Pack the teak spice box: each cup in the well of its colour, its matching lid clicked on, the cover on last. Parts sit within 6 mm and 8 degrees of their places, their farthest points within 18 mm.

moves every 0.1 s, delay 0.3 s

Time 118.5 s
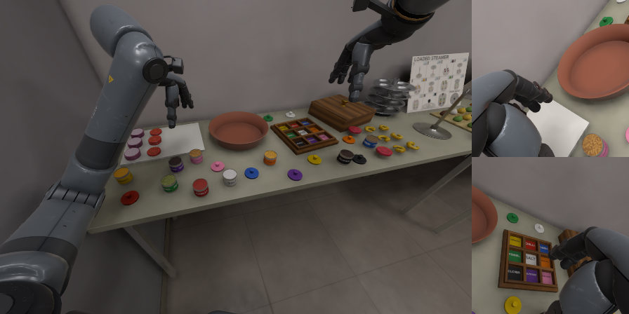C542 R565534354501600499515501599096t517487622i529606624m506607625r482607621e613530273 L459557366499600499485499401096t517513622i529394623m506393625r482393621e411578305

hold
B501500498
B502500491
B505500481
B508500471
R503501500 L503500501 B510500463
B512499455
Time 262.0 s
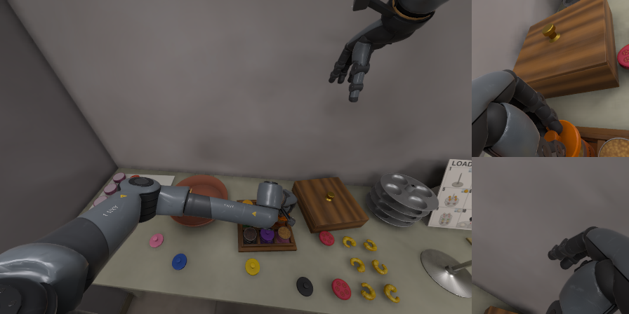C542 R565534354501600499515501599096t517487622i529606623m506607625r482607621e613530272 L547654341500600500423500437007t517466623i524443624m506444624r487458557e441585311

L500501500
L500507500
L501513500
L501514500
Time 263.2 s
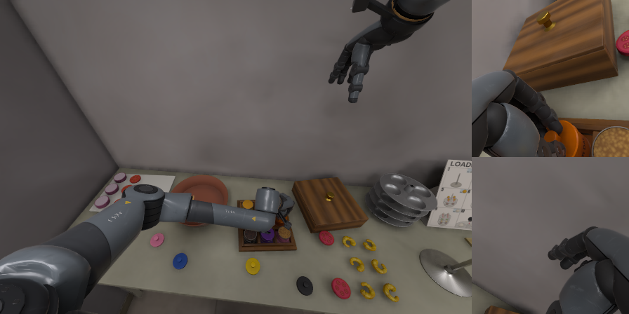C542 R565534354501600500515500599096t517487622i529606623m506607625r482607621e614530274 L547661343500600501423501437007t517467623i524443624m506444624r487458557e444589310

L499495500
hold
L499496499
hold
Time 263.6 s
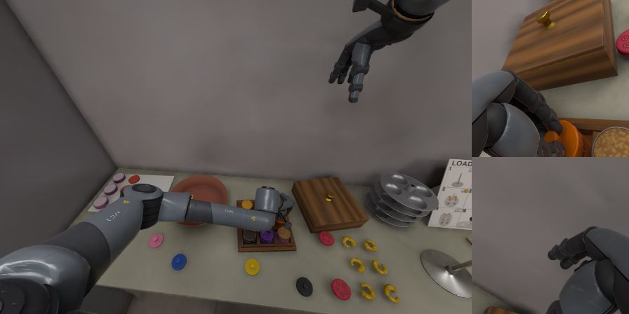C542 R565535354500600499515501599096t517487622i529606623m506607625r482607621e612530272 L546661341499600499423499436007t517467623i524443624m506444624r487458557e441589308

hold
hold
hold
hold
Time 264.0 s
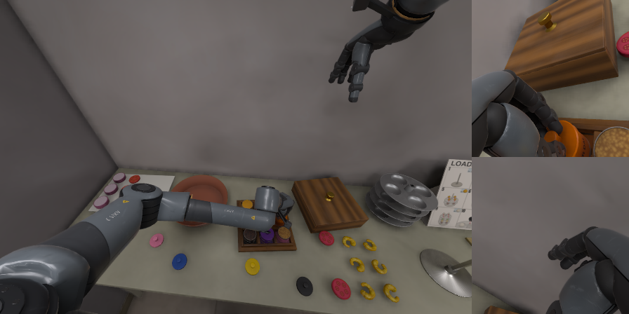C542 R565534354501600499515500599096t517487622i529606623m506607625r482607621e613530273 L546660342500600500423500436007t517467623i524443624m506445624r487458557e442589309

L499501499t502482494i499508497m500509496
L499503499t500495499i500502499m500503499
L500503500t500501500i500499500m500499500
Lt500501500i500498500m500498500
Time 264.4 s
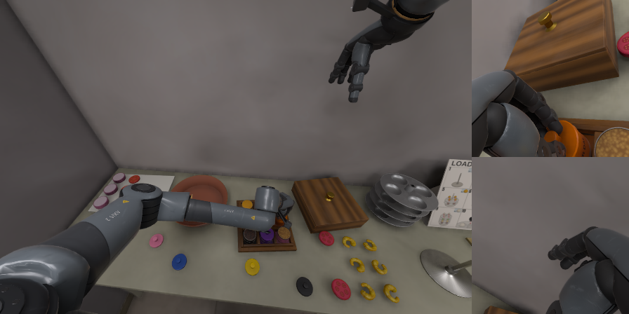C542 R565534354501600499515501599096t517487622i529606623m506607625r482607621e613530273 L546660342500600500423500436007t517467623i524443624m506444624r487458557e442589309

L500500500t500501499i500498500m500498500
L499498499t500502500i500498500m500498500
Lt500506500i501493500m500491500r500501502
L500498500t500507500i501489500m500487499r500501505
